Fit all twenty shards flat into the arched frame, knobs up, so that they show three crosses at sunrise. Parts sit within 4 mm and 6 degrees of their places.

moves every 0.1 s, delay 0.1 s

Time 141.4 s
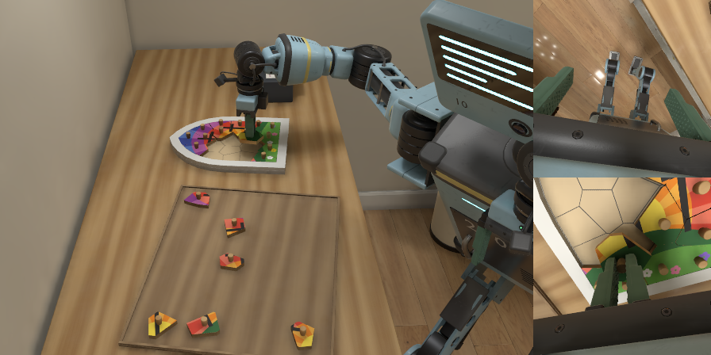C536 R490713582500600500522500597011e565667589 L589658394500600500434500575110e630639340

R500509502
hold
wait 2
R500501500
R499502500500499500500
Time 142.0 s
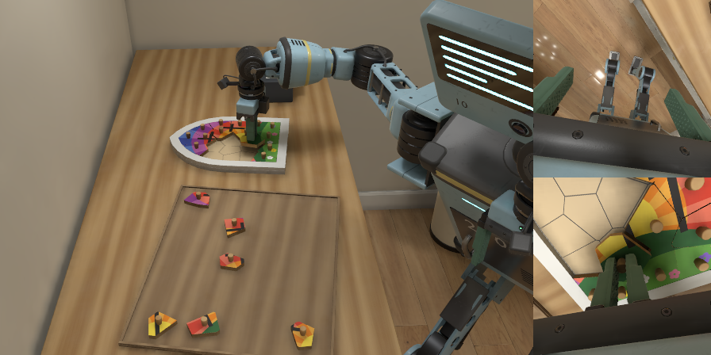C536 R490716584500600500527500596011e566667589 L589658394500600500434500575110e630639340

R499503500
R499504500500499500500
R499504500
R500504500
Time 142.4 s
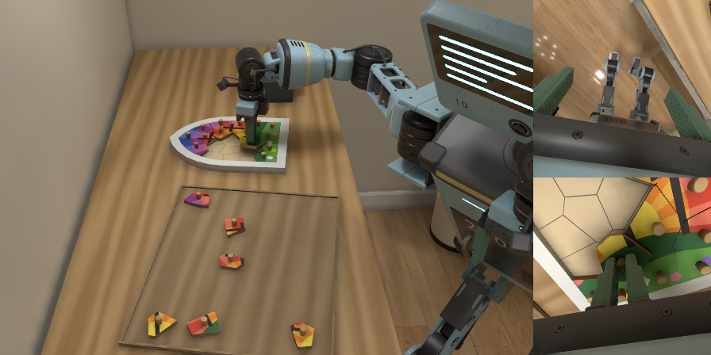C536 R490718584500600500526500597011e566668589 L589658394500600500434500575110e630639340

R500504500
R500504500
R501504501
R502503502
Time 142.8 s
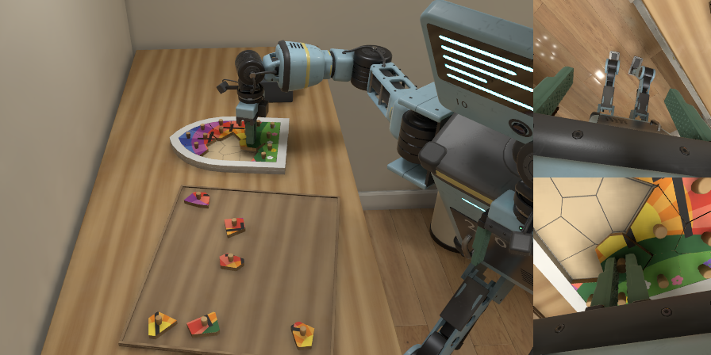C536 R490720584500600500526500597011e566668589 L589658394500600500434500575110e630639340

R502502502
R501502501
hold
hold
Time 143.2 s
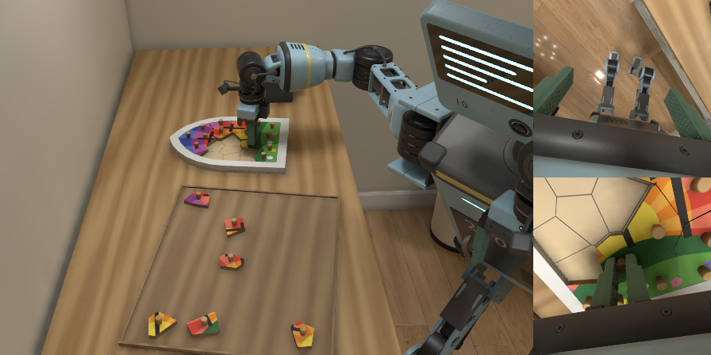C536 R490721584500600500526500597011e567668589 L589658394500600500434500575110e630639340

hold
R500500500500500500516
hold
hold
hold
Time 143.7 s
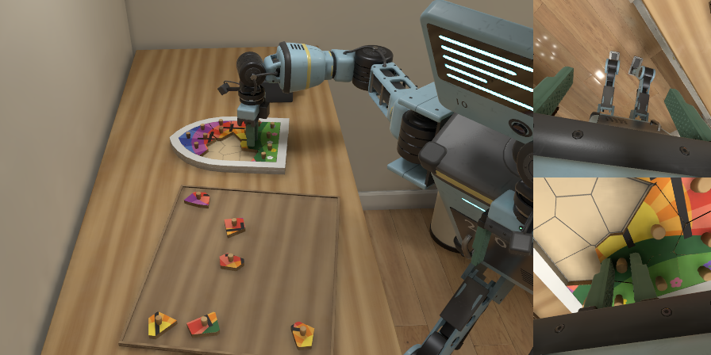C536 R490721584500600500526500597027e567668589 L589658394500600500434500575110e630639340

R500496500
R500487500
R500484495
R499487487500499500500e495500499
